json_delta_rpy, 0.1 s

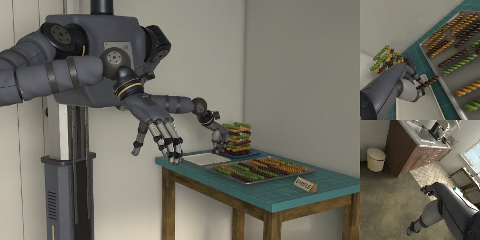R 490 -307 284, 0 0 -100, 100 0 0, 96, tips 15 -12 123, 21 106 124, 4 106 125, -13 107 122, -28 104 102. L 89 668 59, 0 -1 -100, -38 -92 1, 2, tips 15 -35 124, 16 -60 125, 6 -44 67, -9 -40 59, -21 -39 53. Base. Camera 1151 -1181 541, -56 81 -16, 82 57 0

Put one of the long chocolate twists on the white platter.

{"left": {"position": {"x": -17.3, "y": 10.0, "z": -2.2}, "grip": 0.00, "middle": {"middle_x": 0.0, "middle_y": -0.1, "middle_z": -1.8}, "ring": {"ring_x": -1.0, "ring_y": -1.0, "ring_z": -0.7}, "little": {"little_x": -0.2, "little_y": -0.3, "little_z": -1.2}}}
